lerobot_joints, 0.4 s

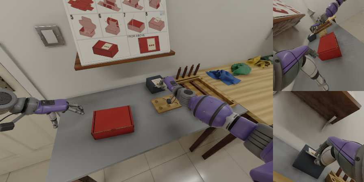R joints 51 50 -39 82 -30 -15 88, 658 -336 81, 67 2 -74, 74 3 67, 7, tips 15 36 125, 24 58 126, 7 59 125, -10 40 66. L joints 106 62 -99 92 123 -43 -59, 513 211 107, 4 -11 -99, -35 93 -11, 96, tips 15 13 123, 24 -106 124, 6 -107 126, -10 -40 66. Torso joints 440. Base. Head -15 42. Camera 163 -22 531, 72 -19 -67, -26 -97 0
{"right_j1.pos": 51.0, "right_j2.pos": 50.2, "right_j3.pos": -39.3, "right_j4.pos": 82.1, "right_j5.pos": -30.1, "right_j6.pos": -14.9, "right_j7.pos": 88.2, "right_grip.pos": 8, "right_thumb_x.pos": 15.2, "right_thumb_y.pos": 36.0, "right_thumb_z.pos": 124.9, "right_index_x.pos": 24.3, "right_index_y.pos": 57.8, "right_index_z.pos": 126.2, "right_middle_x.pos": 6.6, "right_middle_y.pos": 59.0, "right_middle_z.pos": 124.9, "right_ring_x.pos": -10.1, "right_ring_y.pos": 40.3, "right_ring_z.pos": 66.4, "left_j1.pos": 106.4, "left_j2.pos": 61.5, "left_j3.pos": -99.4, "left_j4.pos": 92.1, "left_j5.pos": 123.1, "left_j6.pos": -43.2, "left_j7.pos": -59.1, "left_grip.pos": 100, "left_thumb_x.pos": 15.2, "left_thumb_y.pos": 12.5, "left_thumb_z.pos": 122.6, "left_index_x.pos": 23.7, "left_index_y.pos": -106.0, "left_index_z.pos": 124.2, "left_middle_x.pos": 6.2, "left_middle_y.pos": -106.7, "left_middle_z.pos": 125.6, "left_ring_x.pos": -9.9, "left_ring_y.pos": -40.3, "left_ring_z.pos": 65.9, "t1.pos": 440.3, "forward.pos": 0.0, "left.pos": 0.0, "turn_left.pos": 0.0, "pan.pos": -15.0, "tilt.pos": 41.9}

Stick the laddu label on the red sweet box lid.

{"right_j1.pos": 51.1, "right_j2.pos": 50.1, "right_j3.pos": -39.4, "right_j4.pos": 81.8, "right_j5.pos": -30.1, "right_j6.pos": -14.8, "right_j7.pos": 88.2, "right_grip.pos": 0, "right_thumb_x.pos": 16.1, "right_thumb_y.pos": 44.2, "right_thumb_z.pos": 121.8, "right_index_x.pos": 22.7, "right_index_y.pos": 49.7, "right_index_z.pos": 123.6, "right_middle_x.pos": 6.0, "right_middle_y.pos": 53.6, "right_middle_z.pos": 123.2, "right_ring_x.pos": -10.1, "right_ring_y.pos": 40.4, "right_ring_z.pos": 62.9, "left_j1.pos": 106.4, "left_j2.pos": 61.5, "left_j3.pos": -99.4, "left_j4.pos": 92.1, "left_j5.pos": 123.1, "left_j6.pos": -43.2, "left_j7.pos": -59.1, "left_grip.pos": 99, "left_thumb_x.pos": 15.1, "left_thumb_y.pos": 12.5, "left_thumb_z.pos": 122.6, "left_index_x.pos": 23.5, "left_index_y.pos": -105.5, "left_index_z.pos": 124.7, "left_middle_x.pos": 6.2, "left_middle_y.pos": -106.7, "left_middle_z.pos": 125.6, "left_ring_x.pos": -9.9, "left_ring_y.pos": -40.3, "left_ring_z.pos": 65.9, "t1.pos": 440.2, "forward.pos": 0.0, "left.pos": -0.1, "turn_left.pos": 0.0, "pan.pos": -15.0, "tilt.pos": 41.9}
